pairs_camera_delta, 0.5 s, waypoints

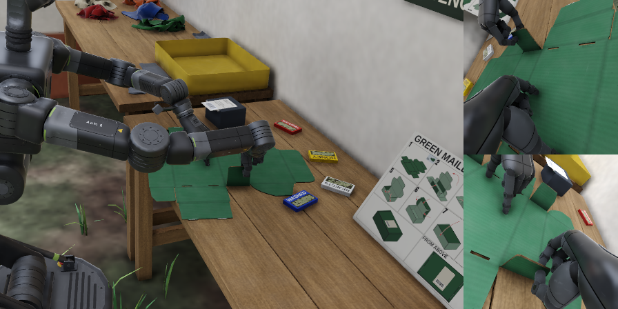R 40 57 1561, -9 83 54, -3 -55 84, 0, tips 17 36 105, 20 51 107, 6 44 64, -9 41 57, -21 40 52. L -124 8 1688, -8 88 47, -82 -33 47, 73, tips 15 15 121, 15 -103 124, 6 -43 74, -10 -40 66, -22 -39 60. Base. Camera 851, 9 -87 -49

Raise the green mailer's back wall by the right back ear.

R: position x=-27 y=-15 z=-11 rotation rx=+1.2 ry=+3.2 rz=-6.3 thumb thumb_x=+1 thumb_y=+7 thumb_z=-3 index index_x=+1 index_y=-7 index_z=-4 middle middle_x=+0 middle_y=+1 middle_z=-1 ring ring_x=-1 ring_y=+2 ring_z=-1 little little_x=+0 little_y=+1 little_z=-1 | L: position x=-4 y=+12 z=+8 rotation rx=+0.5 ry=+0.3 rz=+0.8 grip=-15 thumb thumb_x=-1 thumb_y=-7 thumb_z=+1 index index_x=+0 index_y=+11 index_z=+3 middle middle_x=+0 middle_y=+0 middle_z=+0 ring ring_x=+0 ring_y=+0 ring_z=+0 little little_x=+0 little_y=+0 little_z=+0 | base forward=+0 left=+0 turn_left=+0.0
